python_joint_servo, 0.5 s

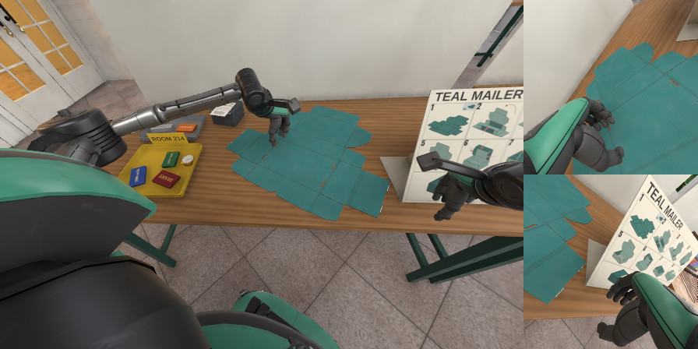R joints 43 37 -37 119 25 -97 44, 505 -164 890, -4 -9 -99, 100 -3 -4, 44, tips 15 18 124, 21 76 125, 4 77 125, -12 78 122, -27 80 109. L joints 68 65 -63 108 56 -66 41, 550 270 897, -4 1 -100, -100 4 4, 42, tips 15 -20 124, 21 -76 126, 4 -77 125, -12 -78 122, -28 -79 109. Torso joints 229. Base. Head 32 43. Camera 131 44 1275, 52 39 -76, 52 -85 -8
right.servo_j([0.744, 0.649, -0.651, 2.074, 0.434, -1.696, 0.762])
right.gripper.move(0.044)
right.move_thumb(0.015, 0.018, 0.124)
right.move_index(0.021, 0.076, 0.125)
right.move_middle(0.004, 0.077, 0.125)
right.move_ring(-0.012, 0.078, 0.122)
right.move_little(-0.027, 0.080, 0.109)
left.servo_j([1.190, 1.141, -1.100, 1.890, 0.979, -1.154, 0.723])
left.gripper.move(0.042)
left.move_thumb(0.015, -0.020, 0.124)
left.move_index(0.021, -0.076, 0.126)
left.move_middle(0.004, -0.077, 0.125)
left.move_ring(-0.012, -0.078, 0.122)
left.move_little(-0.028, -0.079, 0.109)
torso.move(0.229)
base.move(0.000, 0.000, 0.000)
head.move(0.555, 0.745)

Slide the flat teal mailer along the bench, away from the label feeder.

right.servo_j([0.870, 0.327, -0.888, 1.914, 0.240, -1.843, 0.891])
right.gripper.move(0.045)
right.move_thumb(0.015, 0.017, 0.124)
right.move_middle(0.004, 0.077, 0.126)
left.servo_j([1.167, 1.127, -1.074, 1.569, 1.124, -1.012, 0.396])
left.gripper.move(0.045)
left.move_thumb(0.015, -0.017, 0.124)
left.move_index(0.021, -0.077, 0.126)
left.move_little(-0.028, -0.080, 0.109)
head.move(0.552, 0.744)
